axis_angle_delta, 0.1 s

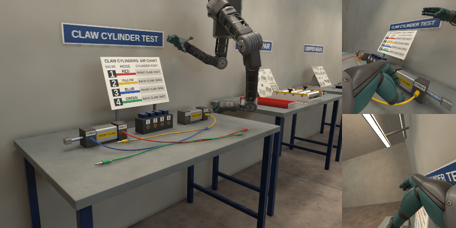R 300 117 497, -34 85 -41, 60 53 60, 96, tips 15 -12 123, 21 106 124, 4 106 125, -13 107 122. L 21 206 91, 55 -61 -57, -83 -45 -33, 15, tips 15 -25 124, 15 -68 125, 7 -44 74, -10 -40 66. Base. Camera -112 1824 413, 25 -94 -21, -97 -26 1

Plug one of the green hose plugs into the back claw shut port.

right position: 0.0 0.0 0.0; thumb: 0.0 0.0 0.0; index: 0.0 0.0 0.0; middle: 0.0 0.0 0.0; ring: 0.0 0.0 0.0
left position: -1.7 3.1 0.4; rotation: -0.02 -0.12 -0.99 9.1; gripper: 1.6; thumb: 0.0 0.0 0.0; index: 0.0 0.0 0.0; middle: -0.1 0.0 -0.1; ring: 0.0 0.0 -0.1
base: 0.0 0.0 0.0
